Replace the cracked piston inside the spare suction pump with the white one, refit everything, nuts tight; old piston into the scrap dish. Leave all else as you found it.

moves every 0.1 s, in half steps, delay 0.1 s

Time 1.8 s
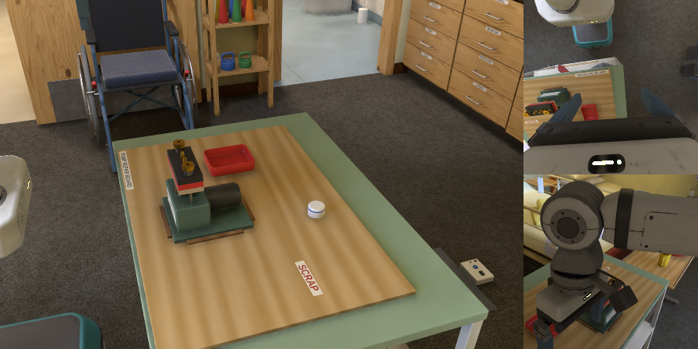C533 R393594566500600501473499596110e326542501

hold
B504500500
B514500500
B526500500
B535500500
B539500501
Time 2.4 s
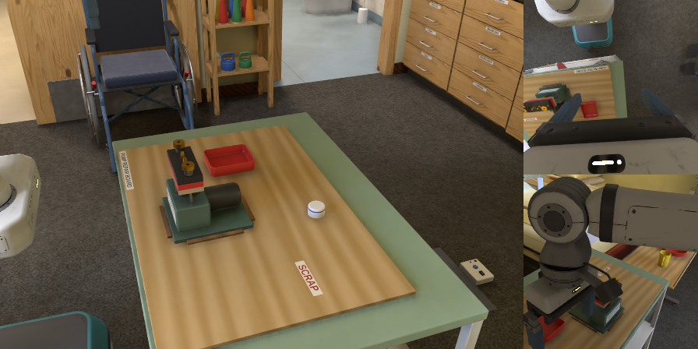C533 R400594568500600501473499596110e332542502

B538500501
B532500501
B521500501
hold
hold
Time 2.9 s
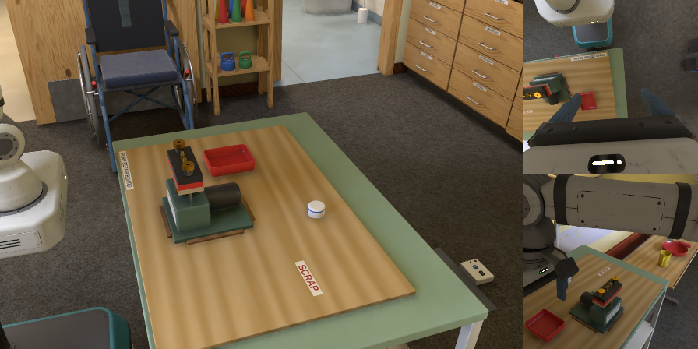C533 R416595572500600500473500596110e349542507

hold
hold
hold
hold
R509510481500508500460 B500500500
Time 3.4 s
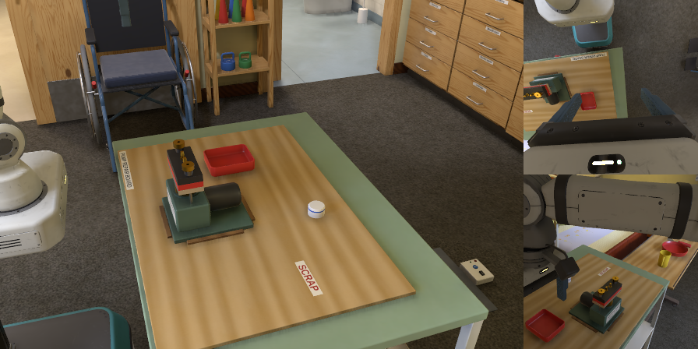C533 R415594572500600501473499596110e349542507

R522524459500518500460
R534538434500530500460
R542546416500538500460
R548552405499542499460
R550554400497544500460
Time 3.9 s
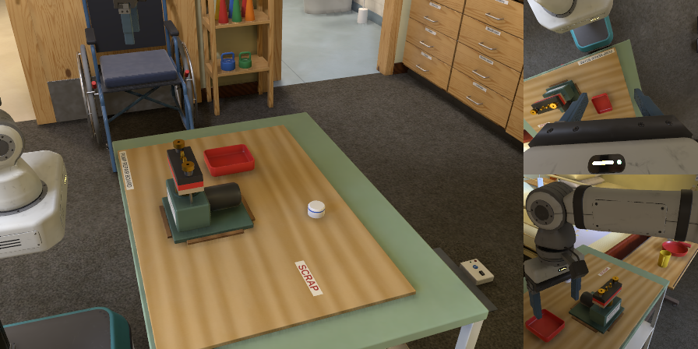C533 R423603556500600501497499600080e346542505

R550556400499546501460
R553556401500546500500
R552556399499544499500
R550556400499544499500
R551556402499546499500
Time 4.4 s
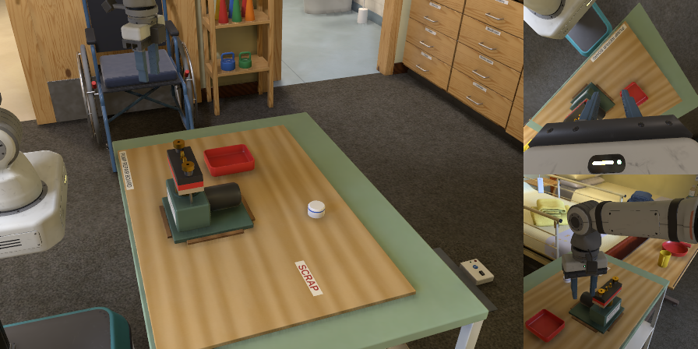C533 R436618530499600501537499593036e348542506

R553556401497546500500
R552556399497544500500
R550556403499542499500
R539554424499534499500
R526548452499522499500
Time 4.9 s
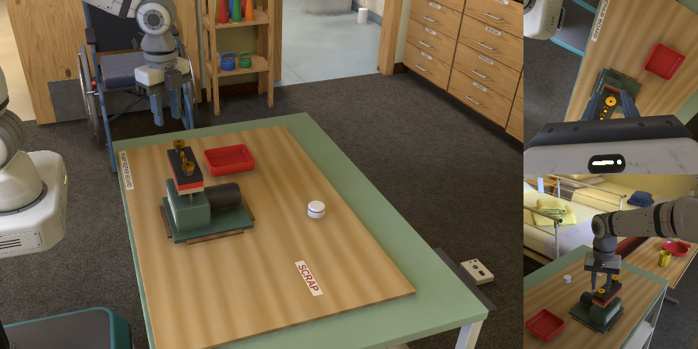C533 R449633504500600501571500571036e361543506

R512530478499510499500
R505510493499504499500
hold
hold
R510506499
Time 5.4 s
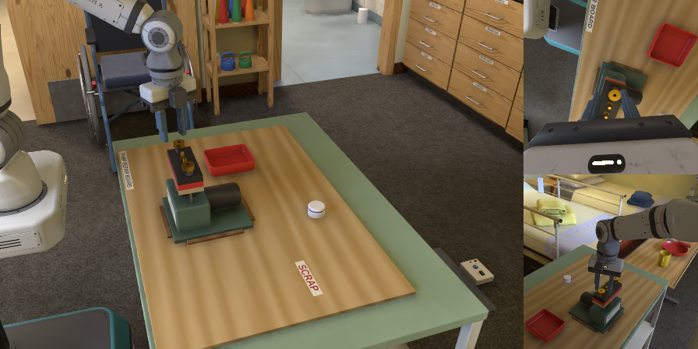C533 R452638500500600500576500565036e366544505

R519514497
R516526497
R507530499
R500520500
hold
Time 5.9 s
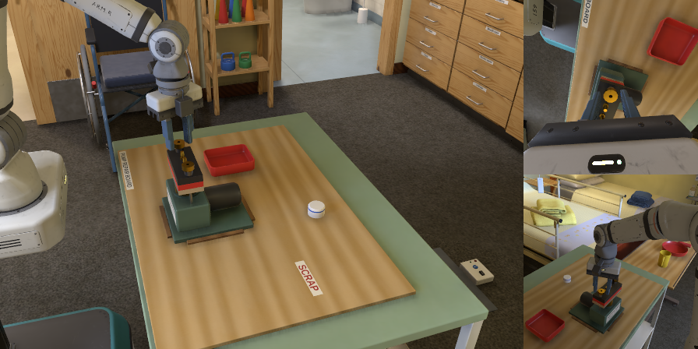C533 R455644499500600500576500565036e371545505

hold
R500500500500500500464
hold
hold
hold
hold
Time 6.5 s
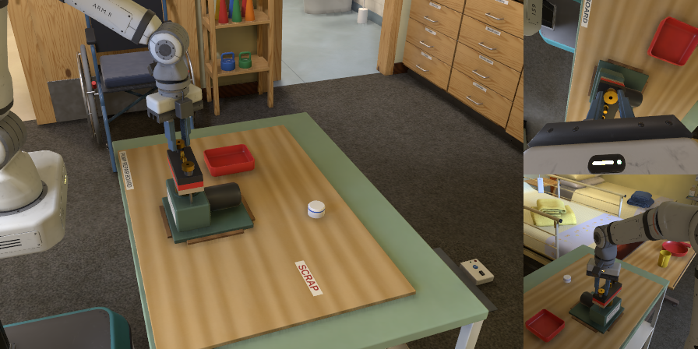C533 R455644499500600500576500565024e371545505

hold
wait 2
R500498500500458500500
R500498500500418500500
R500498500500400500500
R499498499500400500500
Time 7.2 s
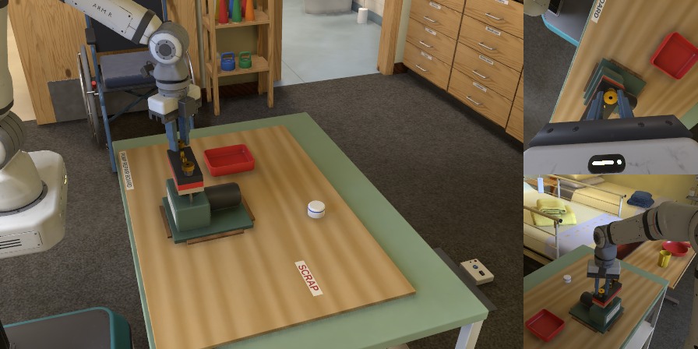C533 R455644499500600500554500584023e371545505

R499498499500400500500
R499498499500398500500
R499498499500398500500
R499496499500400500500
R499496496500400500500
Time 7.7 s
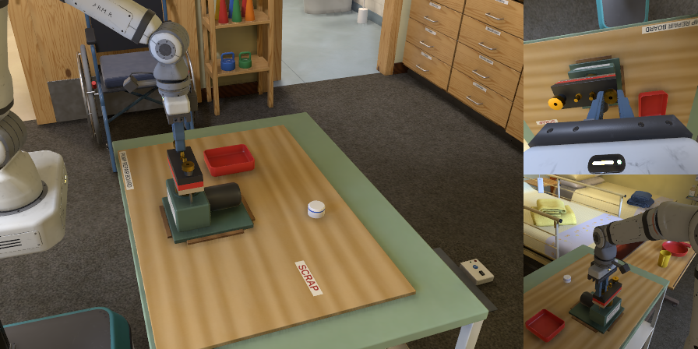C533 R455644500500600500464500593023e371545505

R499496496500400500500
R499496496500400500500
R499496496499398501500
R502496496499398501500
R502496496500400500500
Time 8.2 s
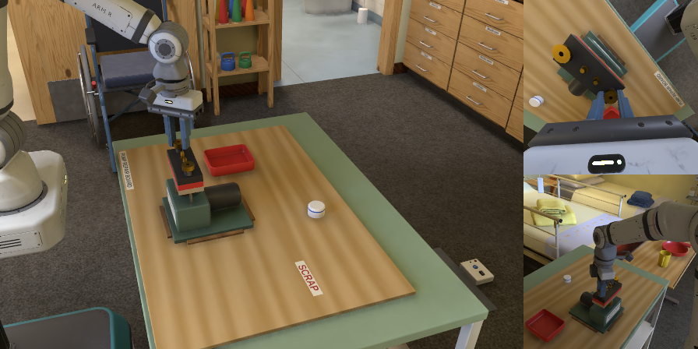C533 R455644500501600500404500527023e371545505

R502496496500400500500
R502494496500400500500
R503494494500400500500
R504494496500400500500
R504494496500398500500
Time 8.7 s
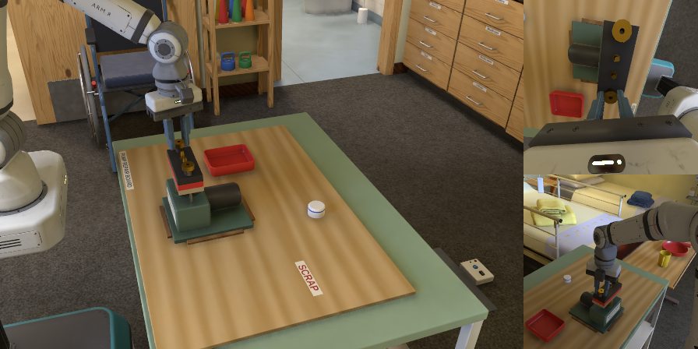C533 R454644500500600500420500439023e371545505

R504494496500406500500
R504494496500440500500
hold
hold
hold
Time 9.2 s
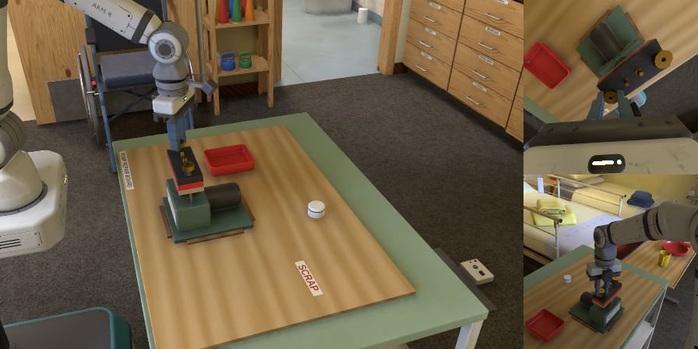C533 R454644499500600500473500404023e371545505

R506494497499500499511
hold
R503496497500502500500
hold
R499500501500524500500
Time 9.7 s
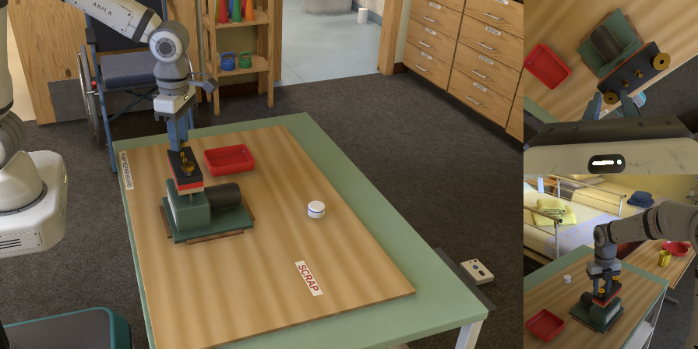C533 R455643499500600500472500404034e371545505

R499500501500566500500
R499500501500596500500
R500500500500604500500
R500500500500606500500
R500500500499606501500
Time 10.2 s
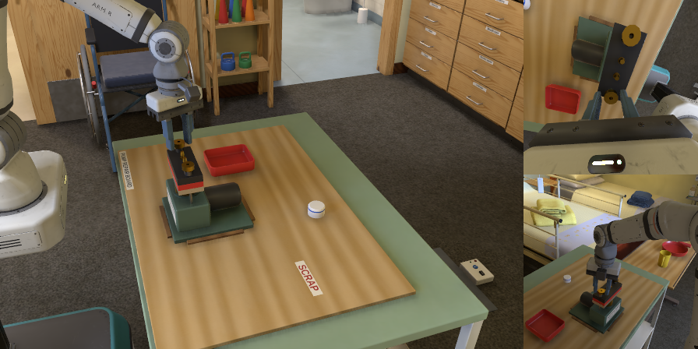C533 R455643499500600500417500444034e371545505

R500500500499606501500
R500500500499606499500
R500500500499606499500
R500500500500606500500
R500500500500606500500
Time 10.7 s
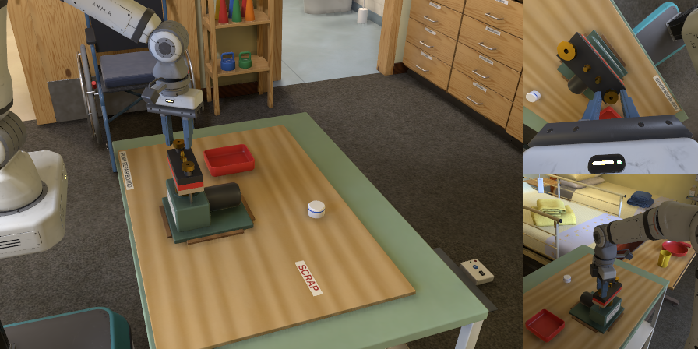C533 R455643499500600500408500538034e371545505

R500500500500606500500
R499500501500606500500
R500500500500606500500
R500500500500606500500
R500500500500606500500
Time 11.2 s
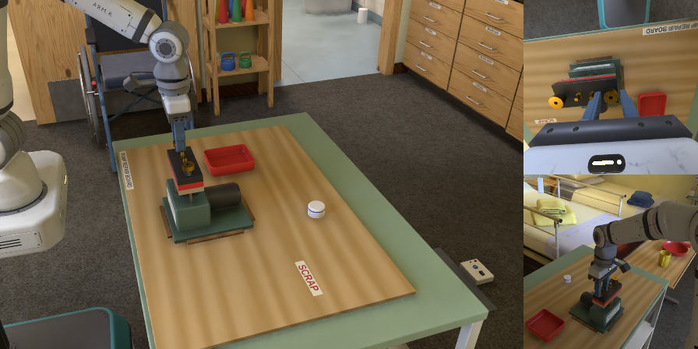C533 R455644499500600500480500598034e371545505

R500500500500606500500
R500500500500606500500
R500500500500606500500
R500500500500606500500
R500500500500606500500
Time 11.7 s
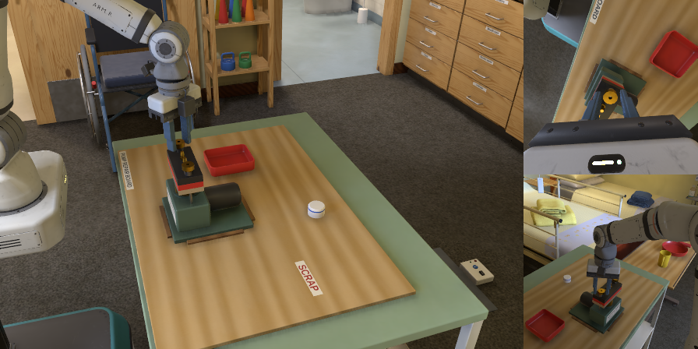C533 R455644499500600500571500571034e371545505

R500500500500606500500
R499500501500606500500
R499500501499606501500
R500500500497606500500
R500500500499606499500
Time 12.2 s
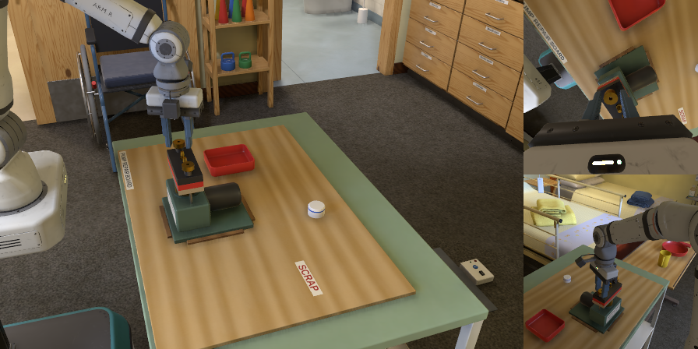C533 R455644500500600500598500481034e371545505

R499500499500606500500
R499500499500606500500
R500500500500584500500
R500500500499542499500
hold
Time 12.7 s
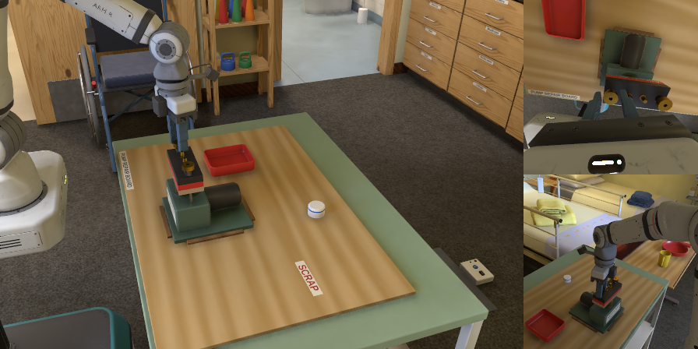C533 R454644499500600500549500413034e371545505

R500500500500500500500
R500498500500500500466
R500498500500500500500
hold
hold
hold
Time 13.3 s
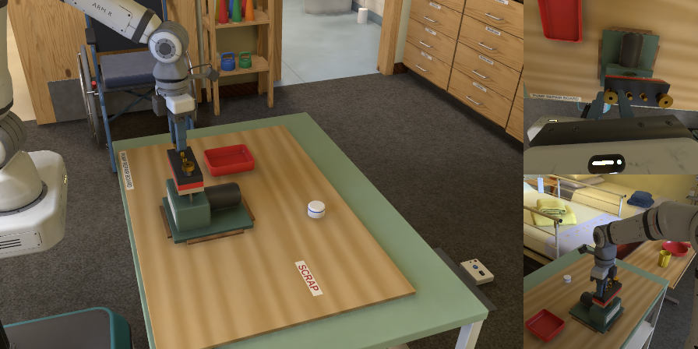C533 R454644499500600500548500412024e371545505

hold
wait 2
R500500500500456500500
R500500500500412500500
R500500500501394501500
R500500500501394501500
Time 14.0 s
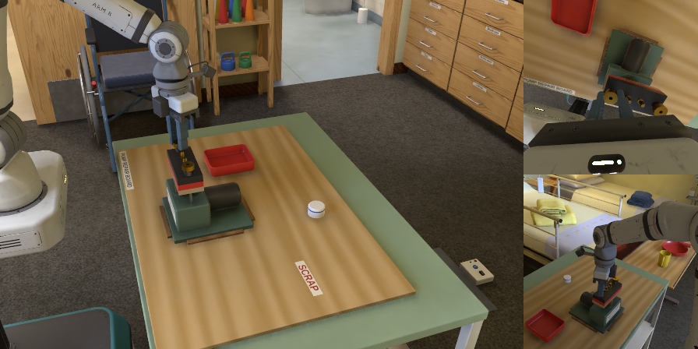C533 R454644499500600500573500431023e371545505

R500500500501394501500
R500500500501394501500
R500500500501394501500
R500500500501394501500
R500498500501394501500
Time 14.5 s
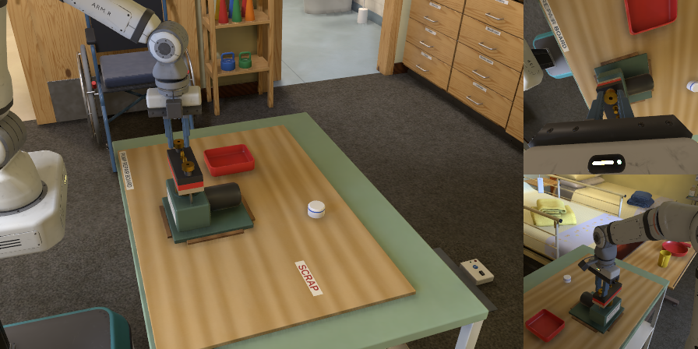C533 R454644499501600500597499522023e371545505

R500498500500394503500
R500498500500394503500
R500498500501394501500
R500498500500394500500
R500498500500394500500
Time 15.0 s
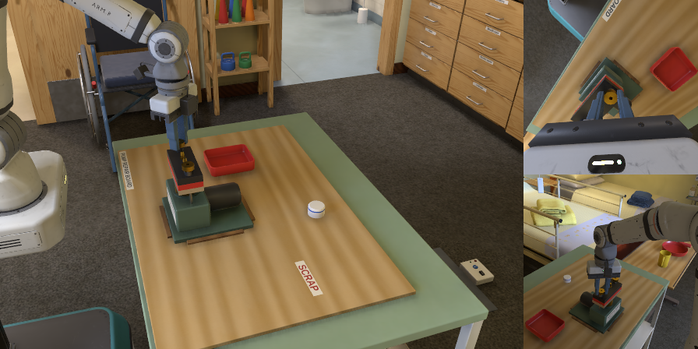C533 R454644499500600500536500593023e371545505

R500498500500394500500
R501498501500394500500
R501498501500394500500
R501498501500392500500
R501498501500392500500
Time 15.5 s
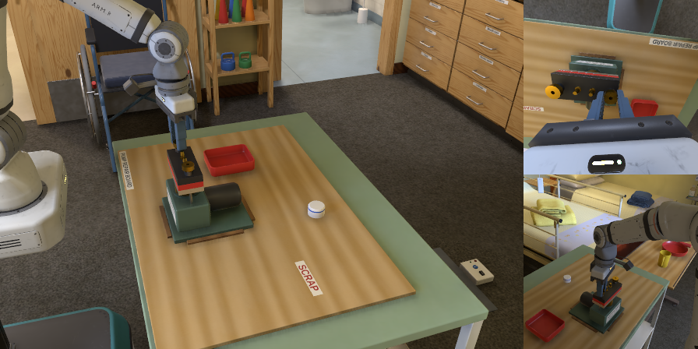C533 R454644499500600500442500582023e371545505

R501498501500394500500
R501496501500394500500
R501496501500394500500
R501496501500394500500
R501496501501394501500
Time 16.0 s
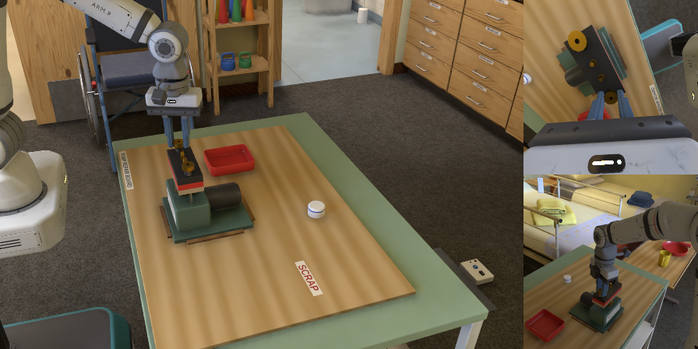C533 R454644499500600500400500497023e371545505

R500496500501394501500
R500496500500394500500
R500496500500394500500
R500496500500400500500
R500496500500436500500
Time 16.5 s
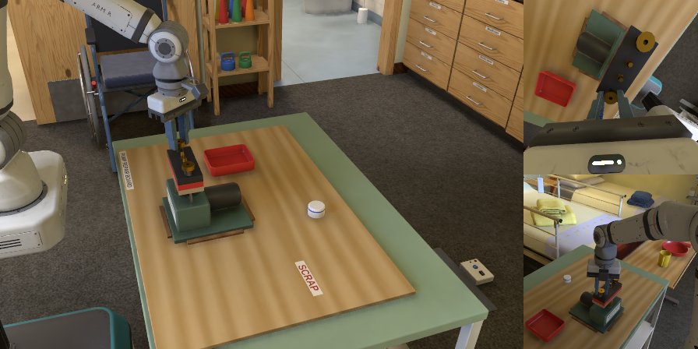C533 R454644499500600500447500415023e371545505

hold
hold
hold
R500496500500500500511
hold
hold
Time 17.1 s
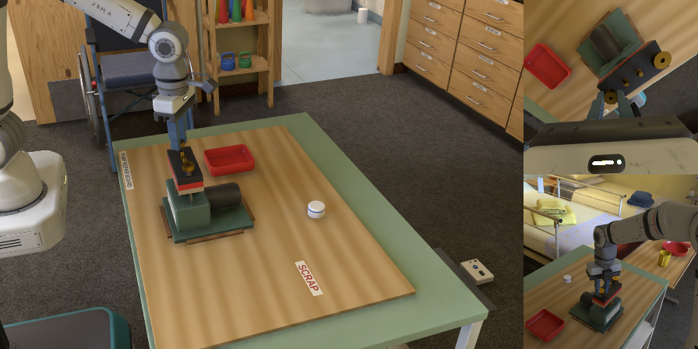C533 R454644499500600500472500404023e371545505

hold
hold
hold
R499500501500524500500
R499500501500566500500
R500500500500594500500
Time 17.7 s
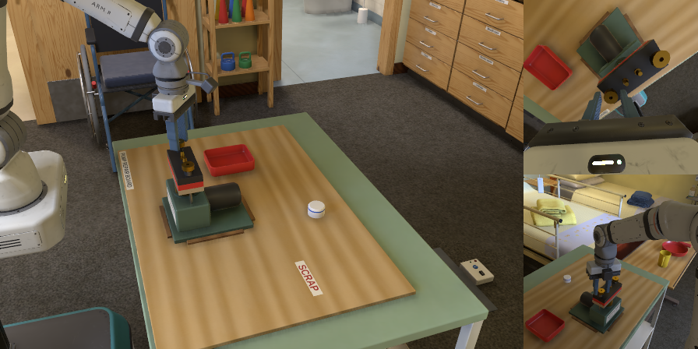C533 R454643499500600500466500406034e371545505

R500500500500604500500
R500500500500606500500
R500500500500606500500
R500500500500606500500
R500500500499606501500
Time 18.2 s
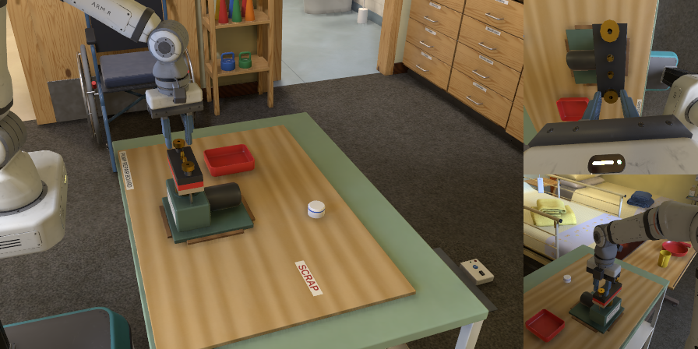C533 R454643500500600500404500471034e371545505

R500500500499606501500
R500500500500606500500
R500500500500606500500
R500500500500606500500
R500500500500606500500
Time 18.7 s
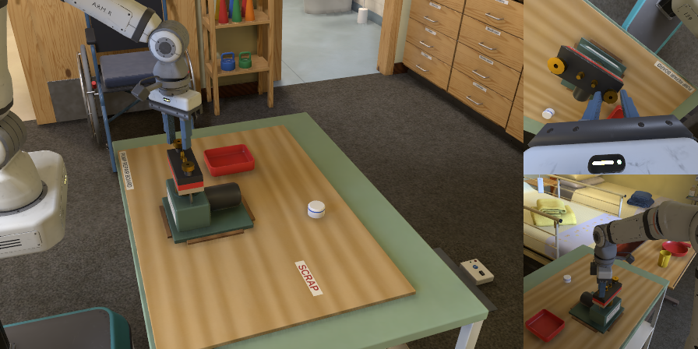C533 R454643500500600500423500563034e371545505

R499500499500606500500
R499500499500606500500
R500500500500606500500
R500500500499606501500
R500500500499606501500
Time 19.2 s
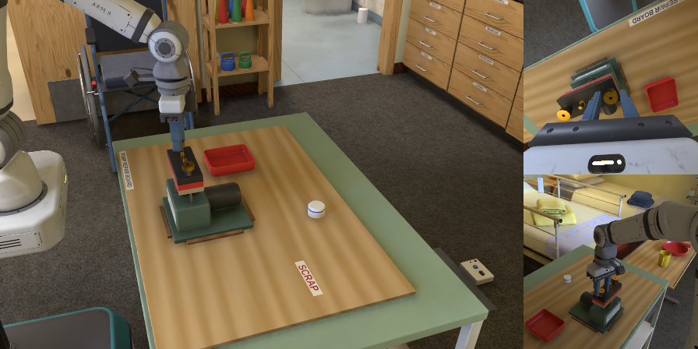C533 R454643499500600500510499600034e371545505

R500500500499606499500
R500500500499606499500
R500500500500606500500
R500500500500606500500
R500500500500608500500
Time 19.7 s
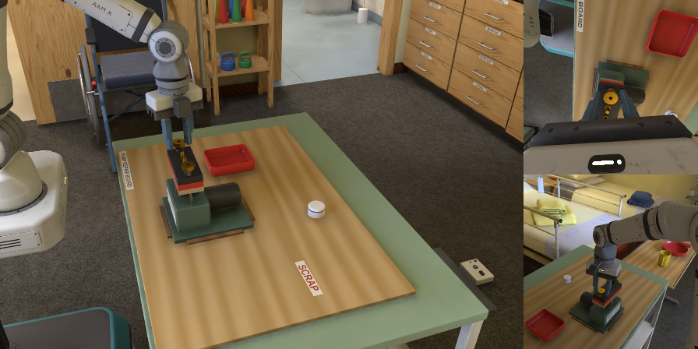C533 R454643499500600500588500547034e371545505

R499500501499606499500
R500500500499606499500
R500500500500606500500
R500500500500606500500
R500500500500606500500
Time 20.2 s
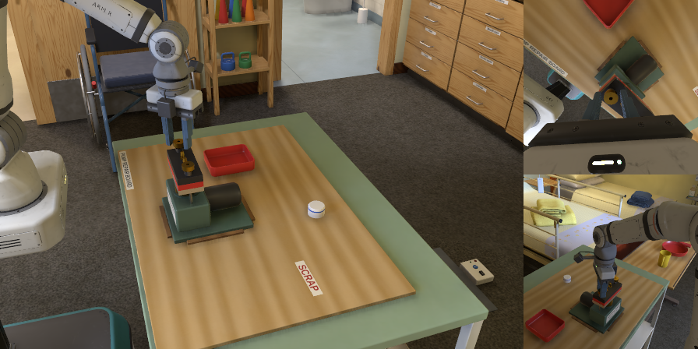C533 R454644500500600500588500453034e371545505

R500500500500584500500
R500500500500542500500
hold
R500500500
R500500500500498500466
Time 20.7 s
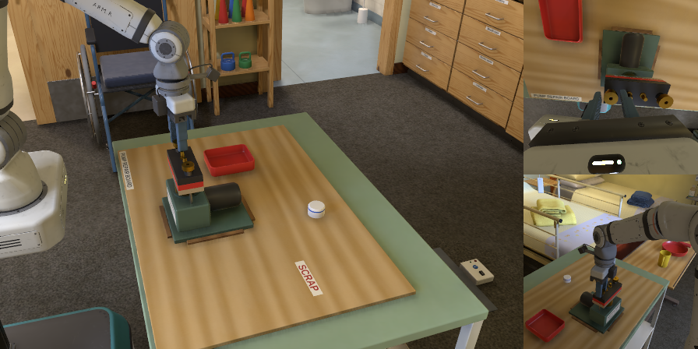C533 R455644500500600500548500412034e371545505

hold
hold
hold
hold
hold
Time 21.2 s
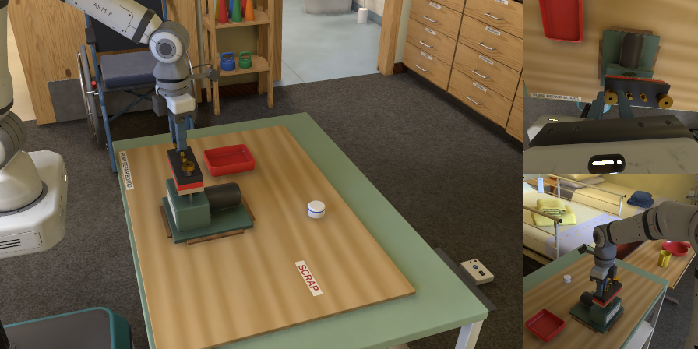C533 R455644499500600500549500413023e371545505

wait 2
R500498500500458500500
R500498500500414500500
R500498500500394500500
R500498500500394500500
R500498500500394500500
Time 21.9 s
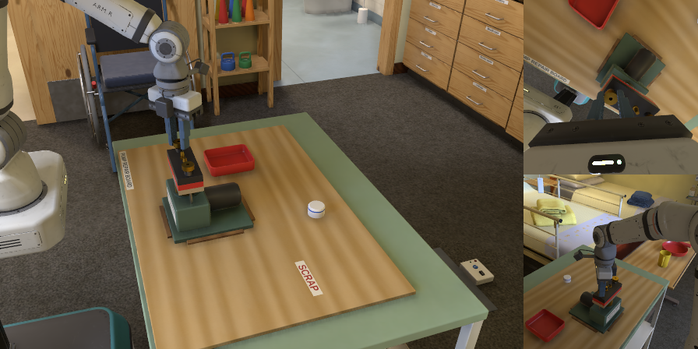C533 R455644500500600500590500456023e371545505

R500498500500394500500
R500498500501394501500
R500498500501394501500
R501498499501394501500
R501498499501394501500
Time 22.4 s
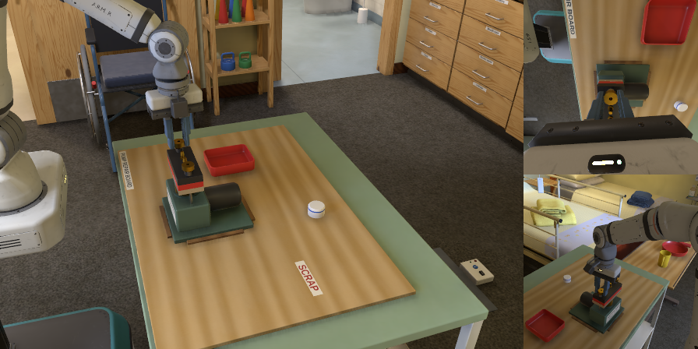C533 R454644500500600500587500549023e371545505

R501498499501394501500
R501496499501394501500
R501496499500394500500
R503496500500394500500
R503496500500394500500
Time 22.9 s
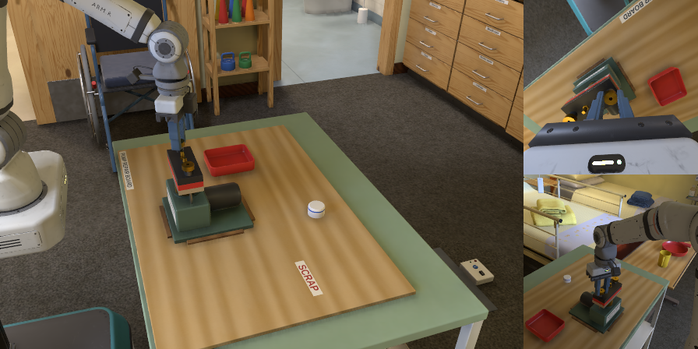C533 R454644499500600500507500600023e371545505

R503496500500392500500
R501496501500392500500
R501496501501394501500
R501496501501394501500
R501496501501394501500
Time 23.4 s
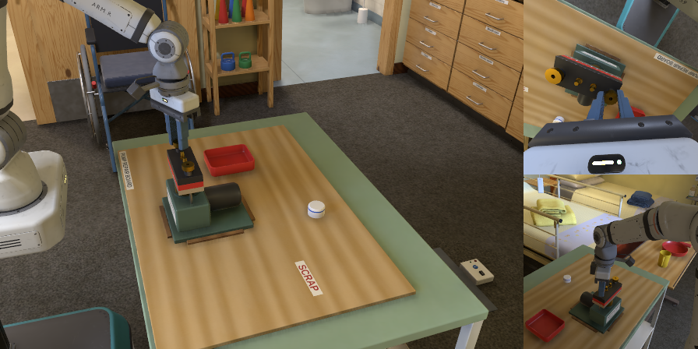C533 R454644499500600500421500561023e371545505

R501496501501394501500
R501496501501394501500
R501494501501394501500
R501494501501394501500
R501494501501394501500
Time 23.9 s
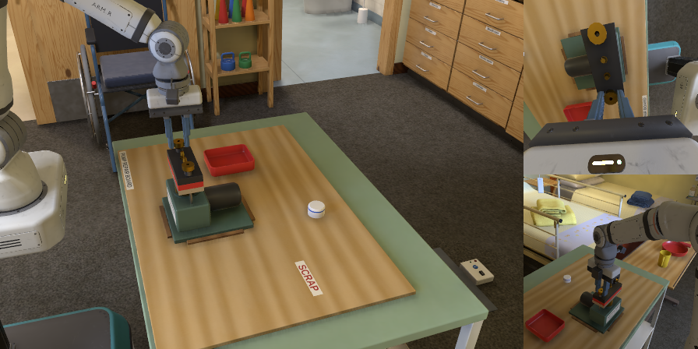C533 R454644499500600500405500468023e371545505

R501494501501394501500
R500494500501394501500
R500494500501400501500
R500494500500436500500
hold
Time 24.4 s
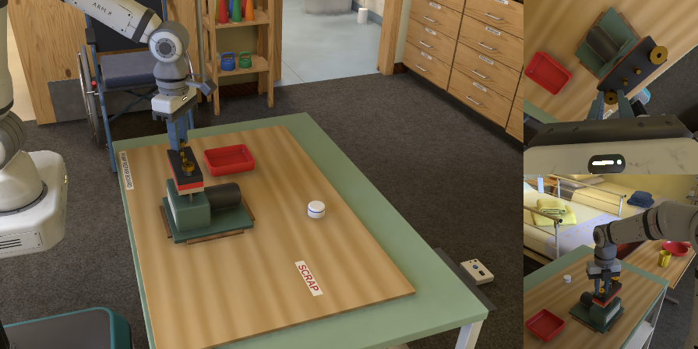C533 R455644499500600500468500405023e371545505

hold
R500494500500500500500
R500494500500500500511
hold
hold
hold
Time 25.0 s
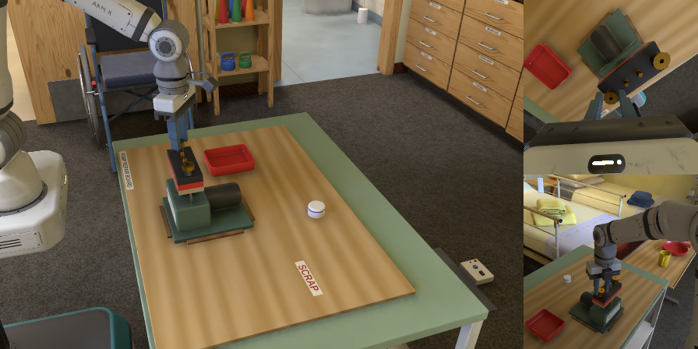C533 R455643499500600500472500404033e371545505

R499502501500508500500
R499502501500544500500
R500500500500582500500
R500500500500602500500
R499500499500606500500
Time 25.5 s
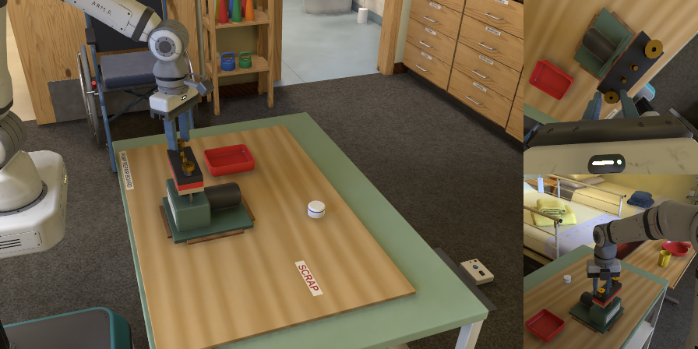C533 R455643499500600500444500417034e371545505

R499500499500606500500
R500500500500606500500
R500500500500606500500
R500500500500606500500
R500500500500606500500
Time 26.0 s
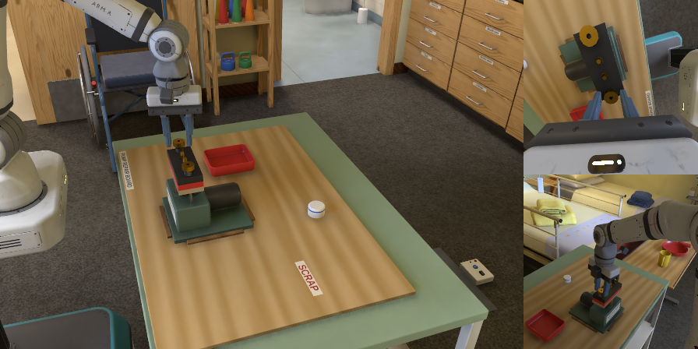C533 R455643499500600500400500500034e371545505

R500500500500606500500
R499500501499606501500
R499500501499606501500
R500500500500606500500
R500500500500606500500
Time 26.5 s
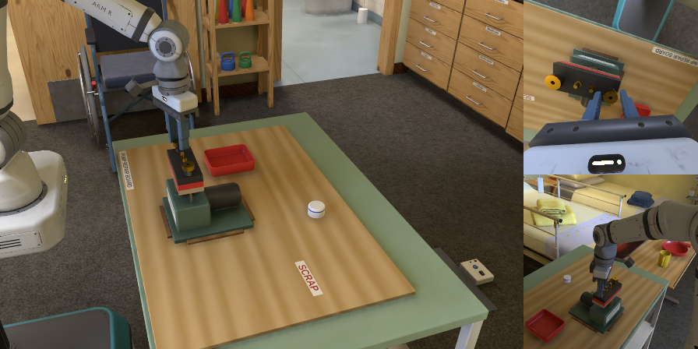C533 R454643500500600500444500583034e371545505

R500500500500606500500
R500500500499606499500
R500500500499606499500
R500500500500606500500
R500500500500606500500
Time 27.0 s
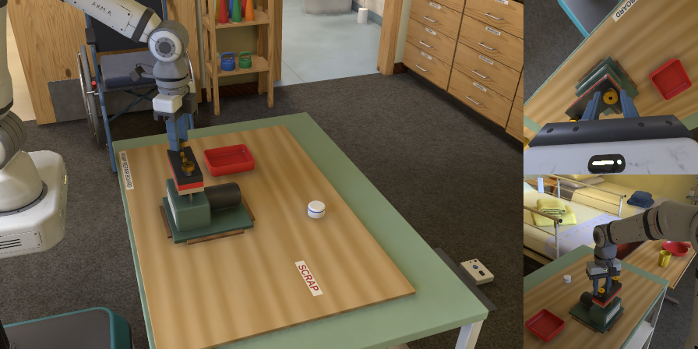C533 R454643499500600500538500592034e371545505

R500500500500606500500
R500500500500606500500
R500500500500606500500
R500500500500606500500
R500500500499606499500
